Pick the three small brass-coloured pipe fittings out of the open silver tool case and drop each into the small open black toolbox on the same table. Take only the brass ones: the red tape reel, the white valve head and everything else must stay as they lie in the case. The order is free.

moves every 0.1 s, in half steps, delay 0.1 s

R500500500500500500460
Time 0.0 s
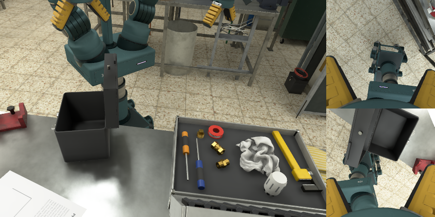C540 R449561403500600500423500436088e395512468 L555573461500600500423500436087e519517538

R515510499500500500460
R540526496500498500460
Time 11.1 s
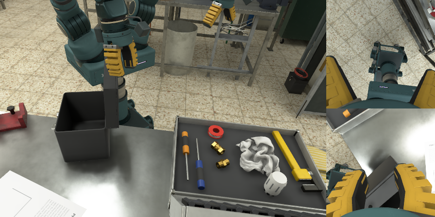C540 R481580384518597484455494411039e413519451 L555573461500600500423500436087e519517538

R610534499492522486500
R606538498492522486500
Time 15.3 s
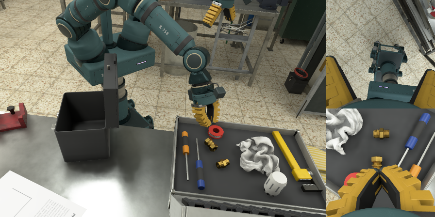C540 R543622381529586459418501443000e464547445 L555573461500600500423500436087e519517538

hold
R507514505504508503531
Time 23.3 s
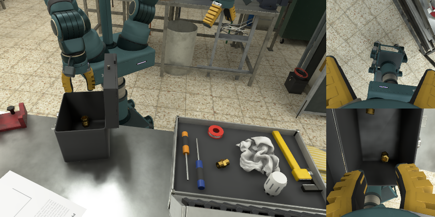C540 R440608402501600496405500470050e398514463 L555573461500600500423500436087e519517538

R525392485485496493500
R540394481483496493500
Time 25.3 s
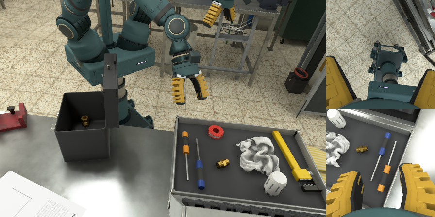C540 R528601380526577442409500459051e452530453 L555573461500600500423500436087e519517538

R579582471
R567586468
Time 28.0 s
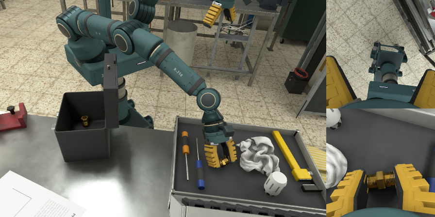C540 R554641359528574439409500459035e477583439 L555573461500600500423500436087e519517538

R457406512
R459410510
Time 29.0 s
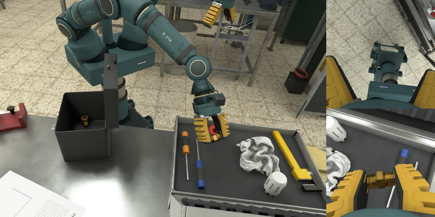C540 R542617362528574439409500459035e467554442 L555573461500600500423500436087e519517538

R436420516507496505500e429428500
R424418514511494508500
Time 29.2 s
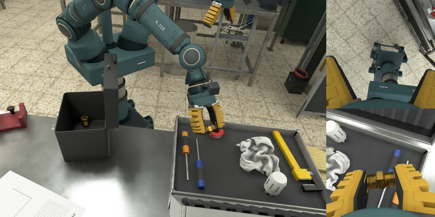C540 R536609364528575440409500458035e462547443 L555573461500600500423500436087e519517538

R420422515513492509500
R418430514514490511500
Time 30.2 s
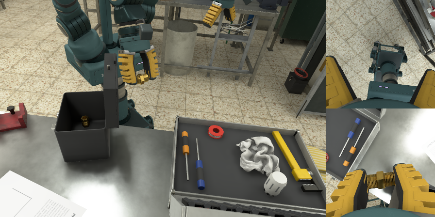C540 R487578373520591465418497443035e419522448 L555573461500600500423500436087e519517538

R388484519516492511500
R390498521516492513500
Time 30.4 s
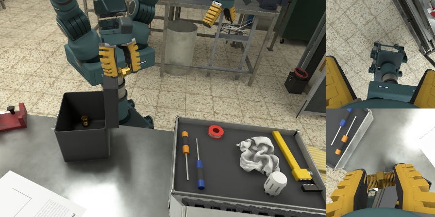C540 R476575375518594471420497440035e412519450 L555573461500600500423500436087e519517538

R392512522516490513500
R398532523516490511500
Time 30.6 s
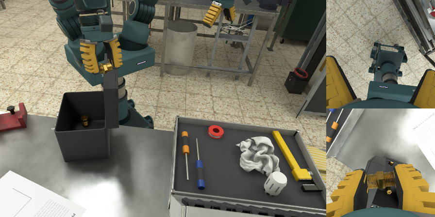C540 R464575377515596476422496437035e406518454 L555573461500600500423500436087e519517538

R408552525516492511500
R426574524516492511500
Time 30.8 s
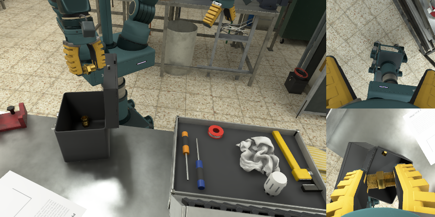C540 R453580380512598482424497435035e401516456 L555573461500600500423500436087e519517538

R444590524516490511500
R463600521514490511500
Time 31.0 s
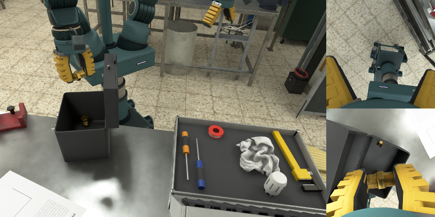C540 R446588382508599488427498432035e399516457 L555573461500600500423500436087e519517538

R476606520514492511500
R486610520513492509500
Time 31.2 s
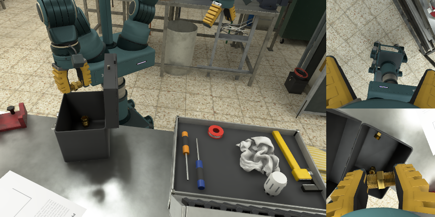C540 R443599385505600493429499429035e399517455 L555573461500600500423500436087e519517538

R495610517509494508500
R501608516505496505500
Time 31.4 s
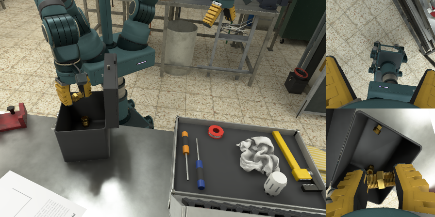C540 R441611387502600498431500427035e401520451 L555573461500600500423500436087e519517538

R503606517
R501606516
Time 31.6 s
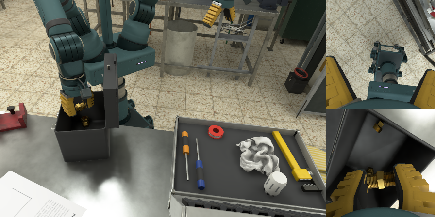C540 R442623388500600500432500426035e403523446 L555573461500600500423500436087e519517538

R502596513500500500514
R502576511500500500513
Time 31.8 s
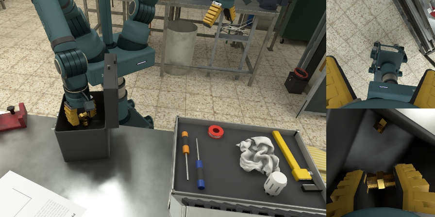C540 R442634390500600500432500426035e406526441 L555573461500600500423500436087e519517538

R500556508
R501528506
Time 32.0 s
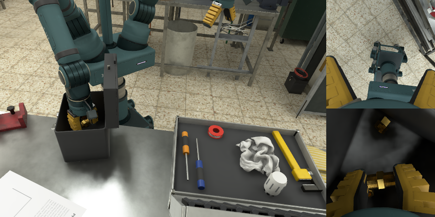C540 R442642391500600500432500426036e409529437 L555573461500600500423500436087e519517538

hold
hold
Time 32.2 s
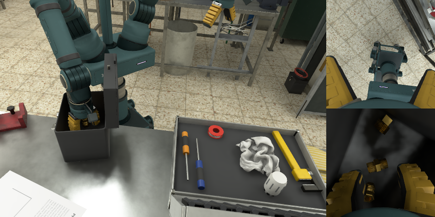C540 R442644391500600500432500426046e410531436 L555573461500600500423500436087e519517538

hold
hold
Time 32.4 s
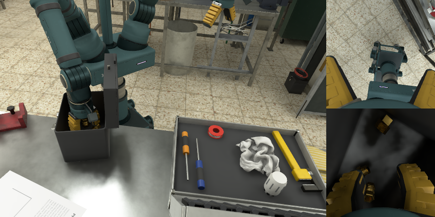C540 R442644391500600500432500426046e410531436 L555573461500600500423500436087e519517538

hold
hold
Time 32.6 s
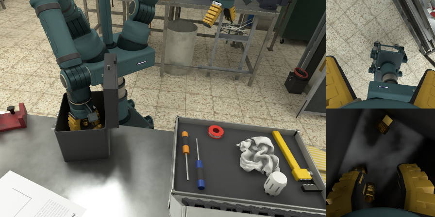C540 R442644391500600500432500426046e410531436 L555573461500600500423500436087e519517538

R500472500
R498440500
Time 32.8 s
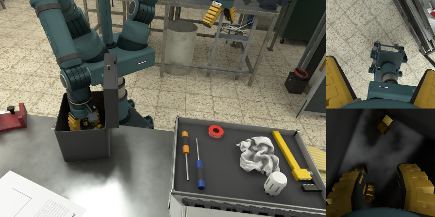C540 R442643392500600500432500426046e410531436 L555573461500600500423500436087e519517538

R498410502504500503500
R495394507509500508540
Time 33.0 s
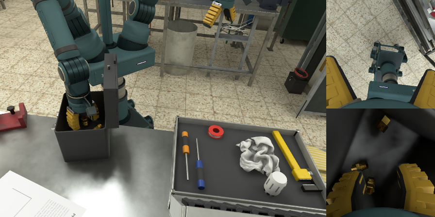C540 R442636391500600500432500426046e408528439 L555573461500600500423500436087e519517538

R485392515512500513540
R475398526515500515540
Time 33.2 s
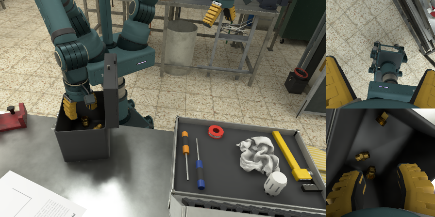C540 R441624392496600503432500426046e405524444 L555573461500600500423500436087e519517538

R464406538517500518540
R454412546515500517540
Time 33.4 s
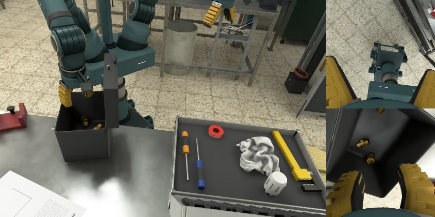C540 R438613396491599509432500426056e403520449 L555573461500600500423500436087e519517538

R457430544511500514500
R465452534508500510500
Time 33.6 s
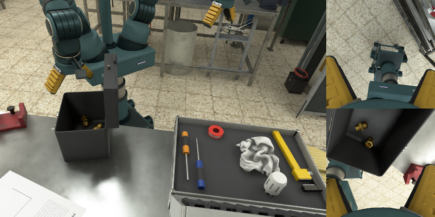C540 R433604401485598513432500426086e400517455 L555573461500600500423500436087e519517538

R480476519
hold
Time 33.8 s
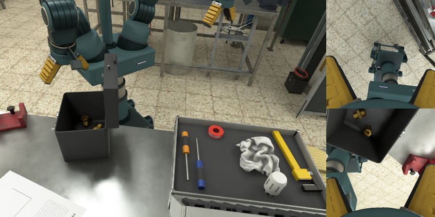C540 R430600404483597515432499426086e397516459 L555573461500600500423500436087e519517538

hold
hold
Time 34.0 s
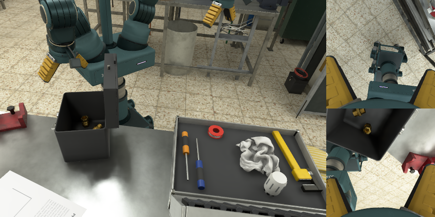C540 R429599404482597516432500426087e396515460 L555573461500600500423500436087e519517538

hold
hold
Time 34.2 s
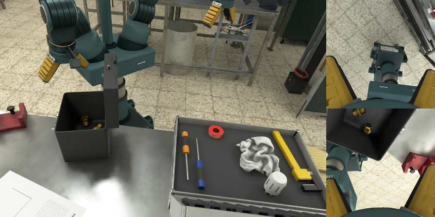C540 R429599404482597516432500426088e396515460 L555573461500600500423500436087e519517538

hold
hold
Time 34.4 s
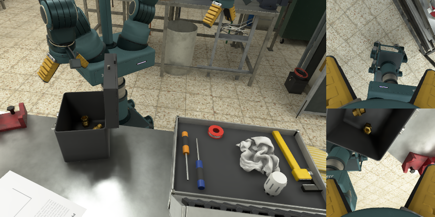C540 R429599404482597516432500426088e396515460 L555573461500600500423500436087e519517538

hold
hold
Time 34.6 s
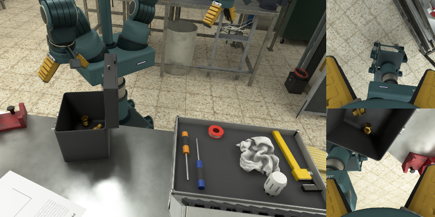C540 R429599404482597516432500426088e396515460 L555573461500600500423500436087e519517538

hold
hold
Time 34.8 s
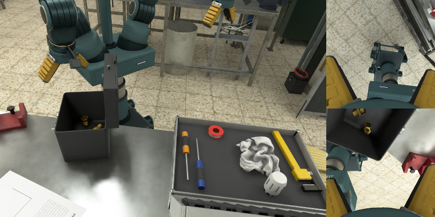C540 R429599404482597516432500426088e396515460 L555573461500600500423500436087e519517538

done
